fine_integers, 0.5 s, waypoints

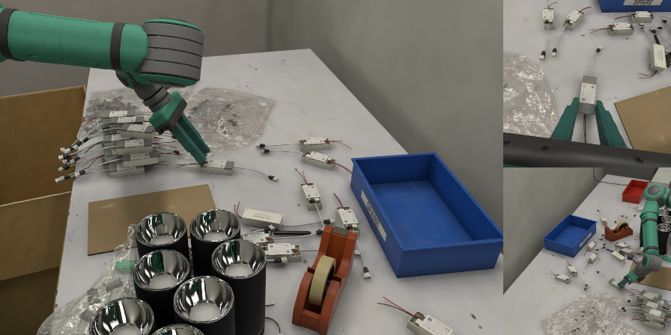R 494 -286 812, 15 -55 -82, -96 -27 0, 33. Camera -430 -850 1486, 76 34 -56, 41 -91 0
49444,-28624,81168,21414,-16265,6712,3313

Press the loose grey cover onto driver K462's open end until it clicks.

49541,-28623,80827,21397,-16326,6717,2712
